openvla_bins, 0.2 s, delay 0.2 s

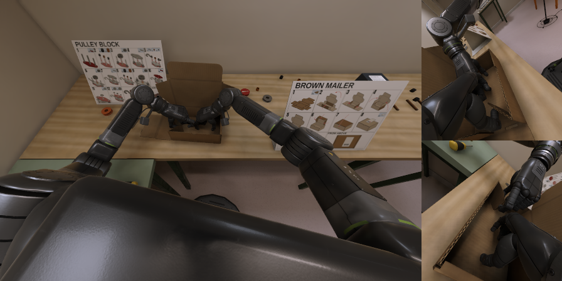R -29 -61 705, -1 51 86, -100 -6 3, 39, tips 16 8 124, 16 82 125, 6 44 74, -10 40 66, -21 40 59. L -130 -60 666, 8 50 86, -100 5 6, 29, tips 15 -16 107, 16 -77 108, 6 -43 74, -9 -40 66, -21 -39 59. Base. Head 14 59. Camera 594, 0 -51 -86

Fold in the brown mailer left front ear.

128 128 128 128 128 128 99 128 128 128 128 128 128 128 128 128 128 128 128 128 128 128 123 112 100 128 128 128 74 128 127 127 128 128 128 128 128 128 128 128 128 128 128 128 128 128 128 128 128
